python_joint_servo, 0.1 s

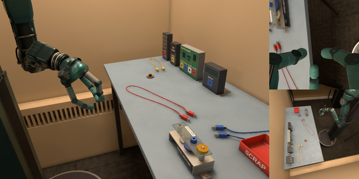R joints 74 -29 144 41 -51 145, 257 -234 146, 45 -34 -83, -59 58 -56, 32, tips 0 -24 153, 21 12 152, -21 12 153. Torso joints 761. Base. Camera 207 -819 461, 27 85 -44, 94 -33 -6
arm.servo_j([1.283, -0.503, 2.508, 0.711, -0.898, 2.538])
arm.gripper.move(0.032)
arm.move_thumb(0.000, -0.024, 0.153)
arm.move_index(0.021, 0.012, 0.152)
arm.move_middle(-0.021, 0.012, 0.153)
torso.move(0.761)
base.move(0.000, 0.000, 0.000)

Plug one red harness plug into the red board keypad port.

arm.servo_j([1.282, -0.503, 2.508, 0.709, -0.897, 2.539])
arm.move_index(0.022, 0.012, 0.153)
base.move(0.060, 0.000, 0.004)
